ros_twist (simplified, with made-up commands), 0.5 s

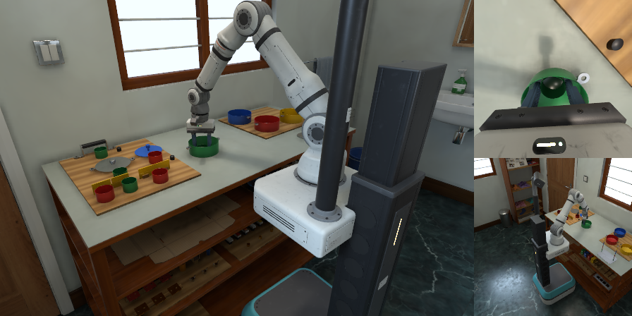R 563 143 37, 0 0 -100, 65 76 0, 49. Base. Camera -453 714 541, 72 -54 -43, -60 -80 -1

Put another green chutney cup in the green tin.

twist: {linear: {x: 0.002, y: 0.002, z: 0.041}, angular: {x: 0.00, y: 0.00, z: 0.00}}
gripper: {position: 0.064}
cmd_vel: {linear: {x: 0.000, y: 0.000}, angular: {z: 0.000}}
